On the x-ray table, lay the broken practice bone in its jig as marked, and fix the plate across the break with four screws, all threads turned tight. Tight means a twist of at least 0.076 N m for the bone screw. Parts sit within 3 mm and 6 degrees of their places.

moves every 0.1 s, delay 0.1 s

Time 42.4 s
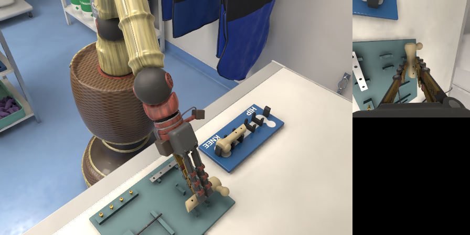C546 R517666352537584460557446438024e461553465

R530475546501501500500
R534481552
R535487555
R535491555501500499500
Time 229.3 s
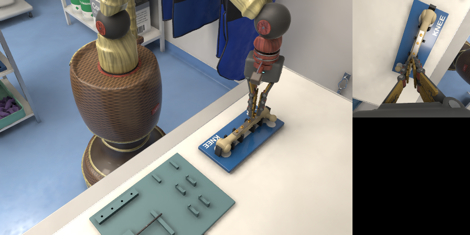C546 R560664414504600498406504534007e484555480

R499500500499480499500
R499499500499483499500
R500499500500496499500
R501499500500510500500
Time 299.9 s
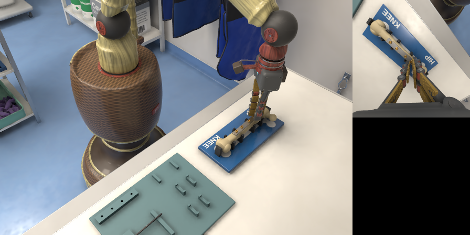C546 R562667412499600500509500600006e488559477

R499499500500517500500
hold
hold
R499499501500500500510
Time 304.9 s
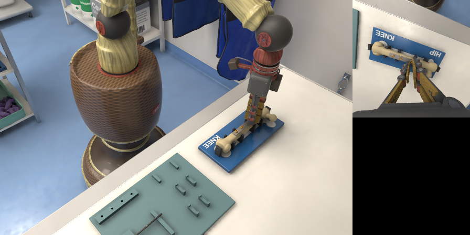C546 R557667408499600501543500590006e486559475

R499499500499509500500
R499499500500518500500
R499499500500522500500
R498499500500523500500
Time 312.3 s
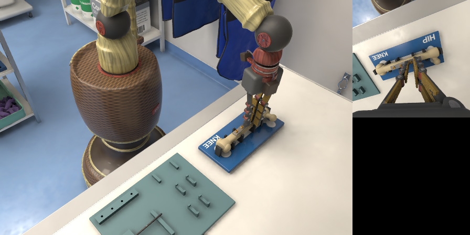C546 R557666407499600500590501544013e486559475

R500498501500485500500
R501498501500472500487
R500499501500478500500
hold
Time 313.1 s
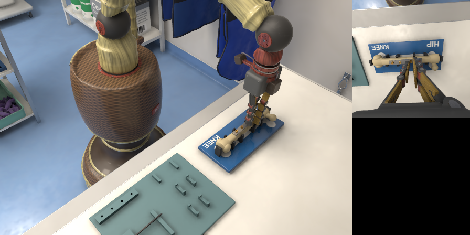C546 R557667407499600500574500567008e486559475

R500498501
R500498501500501500500
R499498501500507500500
R499498500500515500500
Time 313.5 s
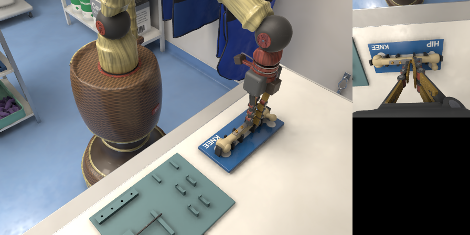C546 R557667407499600501575500566007e486559475

R498498500500519500500
R498498500500518500500
R499499501499511500500
hold
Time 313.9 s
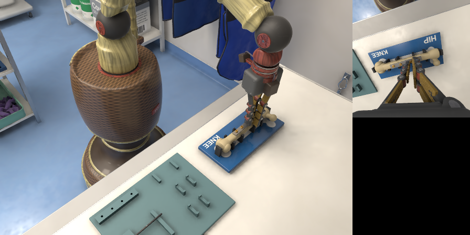C546 R557667407499600501589501545006e486559475

hold
R499499501501500500510
R499498501500500500507
R499498501500500500500
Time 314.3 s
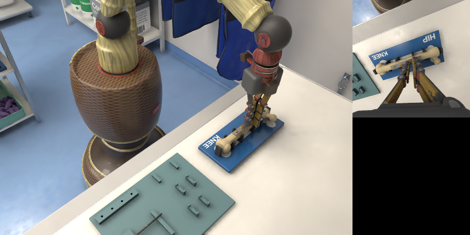C546 R557667407499600500590501544006e486559475

hold
hold
hold
hold
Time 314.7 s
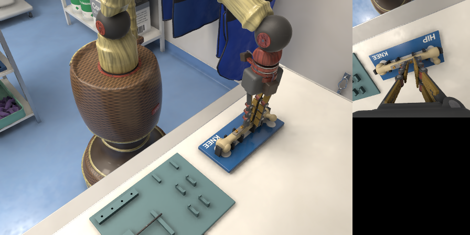C546 R556667407499600500590501544013e486559475

hold
R500498501500485500500
R501498502500472500487
R501498502500478500500
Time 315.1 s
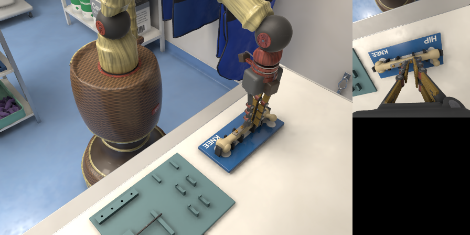C546 R557666407499600500579501561010e486559475

R500499501500491500500
hold
hold
R499498501
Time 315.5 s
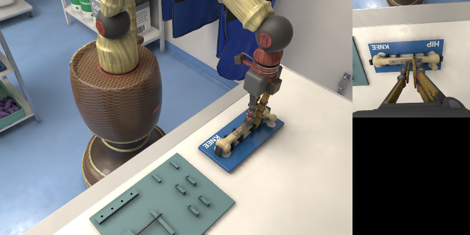C546 R557667407499600500574501567007e486559475

R499498501500501500500
R499498501500508500500
R499499500500515500500
R498499500500519499500
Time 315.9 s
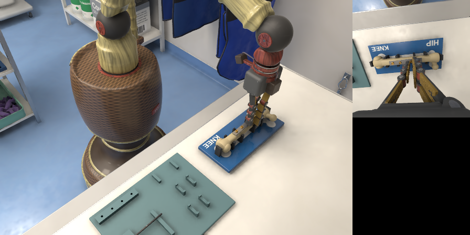C546 R557667407499600500581501559007e486559475

R498499501500518499500
R498499501500511500500
R499499501
hold
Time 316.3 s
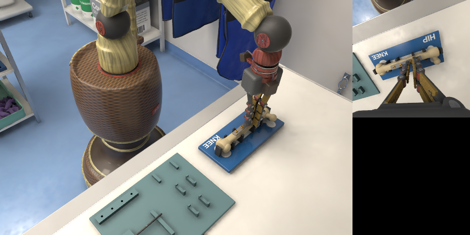C546 R557667407499600501590501544006e486559475

hold
R499499501499500500510
R499499501499500500507
hold
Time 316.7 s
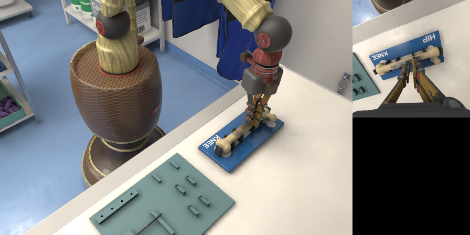C546 R557667407499600500590501544006e486559475

hold
hold
R500498501
hold
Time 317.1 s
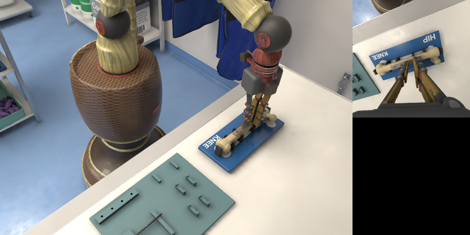C546 R556667407499600500590501544013e486559475

hold
hold
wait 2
R500498501500485500500
R501498501500472500487
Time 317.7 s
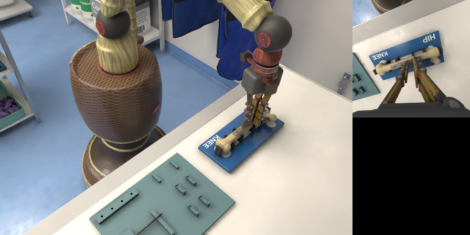C546 R557667407499600500586501551013e486559475

R500498501500478500500
R499498501500491500500
R499498501
hold
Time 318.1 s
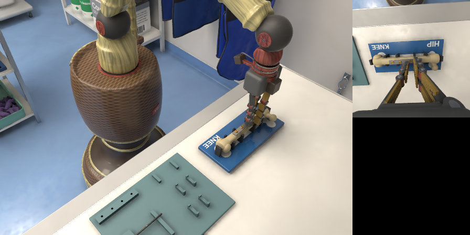C546 R557666407499600500574501568013e486559475

hold
hold
hold
hold
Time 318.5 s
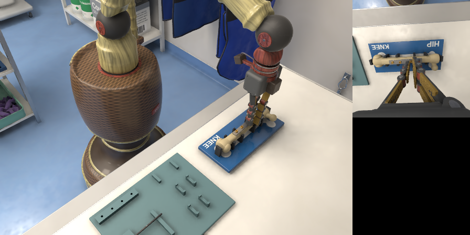C546 R557666407499600500574501567007e486559475

hold
R499499501500502500500
R499499501500508500500
R499499500500515500500
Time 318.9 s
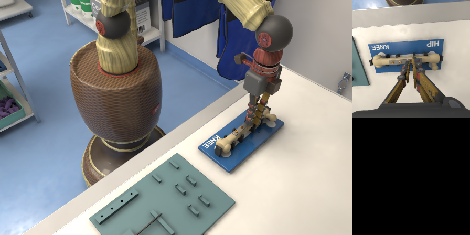C546 R557666407499600500577501564007e486559475

R498499500500518499500
R498499500500518499500
R499499501500511500500
hold
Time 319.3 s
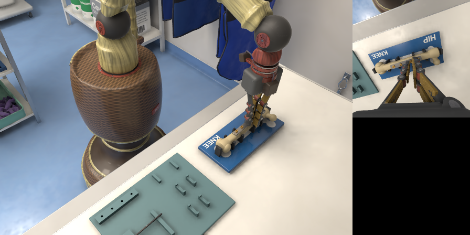C546 R557666407499600500589501545006e486559475

R499499501500501500500
hold
R499499501500500500510
R499499501500500500507
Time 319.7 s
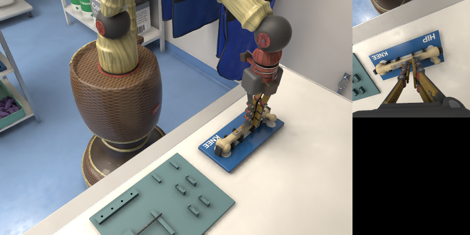C546 R557666407499600500590501544006e486559475

hold
hold
R500498501
hold
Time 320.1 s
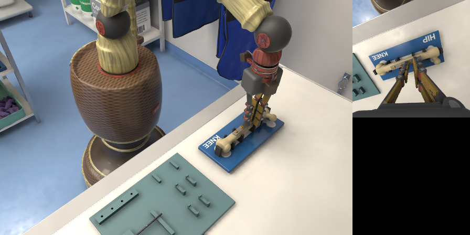C546 R556667407499600500590501544013e486559475

hold
hold
R500498501500484500500
R501498502500471500487
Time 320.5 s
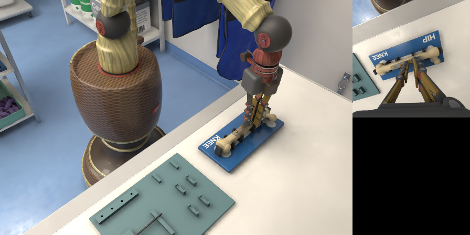C546 R557667407499600500586501551013e486559475

R500498502500478500500
R499498501500492500500
hold
hold
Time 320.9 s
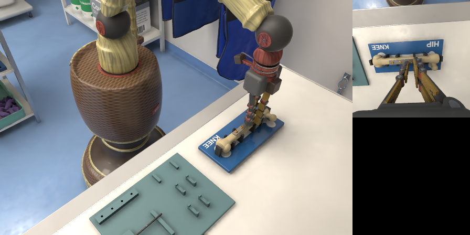C546 R557666407499600500574500567012e486559475

hold
hold
hold
R500499501500501500500
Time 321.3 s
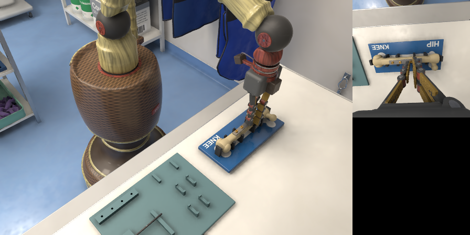C546 R557666407499600500574501567007e486559475

R499499501500508500500
R499499500500515500500
R498499500500518500500
R498499500500517500500
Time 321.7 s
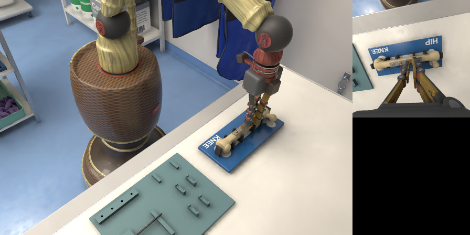C546 R557666407499600501585501553006e486559475

R499499501499511500500
R499499501
R499499501500501499500
hold
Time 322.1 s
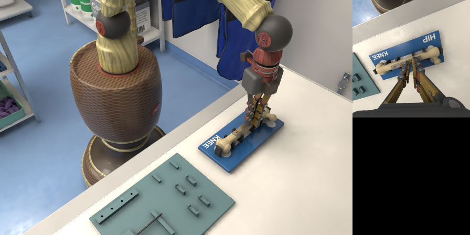C546 R557666407499600500590501544006e486559475

hold
R499499501500500500510
R499499501500500500507
hold
hold
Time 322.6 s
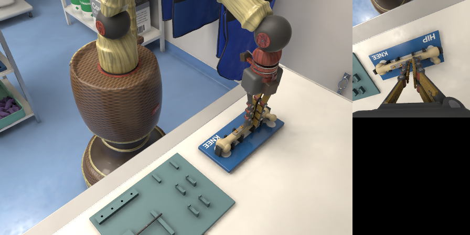C546 R556667407499600500590500544008e486559475

hold
hold
hold
hold
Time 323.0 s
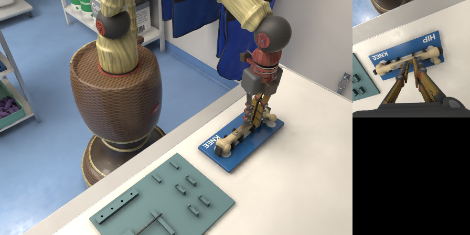C546 R556667407499600500590500544013e486559475

hold
R500498501500498500500
R501498501500484500500
R501498502500472500487
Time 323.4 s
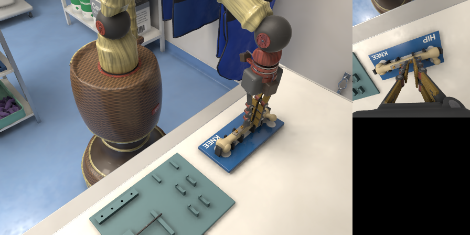C546 R557667407499600500585500552013e486559475

R500498502500478500500
R499498501500491500500
hold
hold
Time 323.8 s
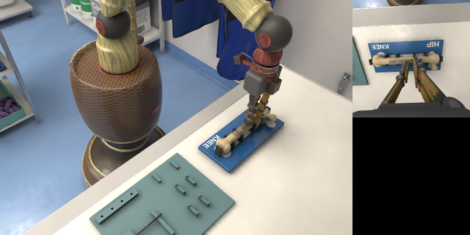C546 R557666407499600501573500568008e486559475

hold
hold
hold
R499498501499501500500
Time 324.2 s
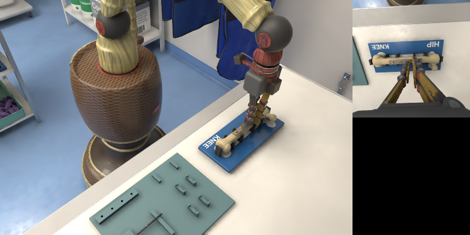C546 R557667407499600501573500568007e486559475

R499499501499508500500
R499499500500516500500
R499499500500519500500
R499499500500518500500
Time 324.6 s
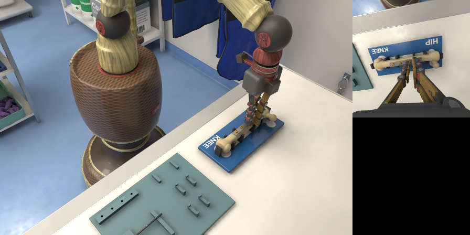C546 R557667407499600500585501553006e486559475

R499499501500512500500
R499499501
hold
hold
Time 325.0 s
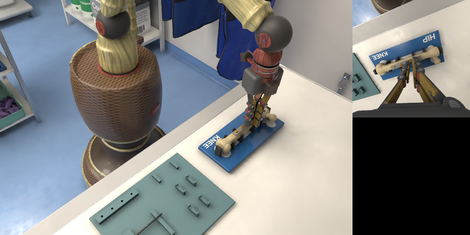C546 R557667407499600500590501544006e486559475

R499499501500500500510
R499499501500500500507
hold
hold
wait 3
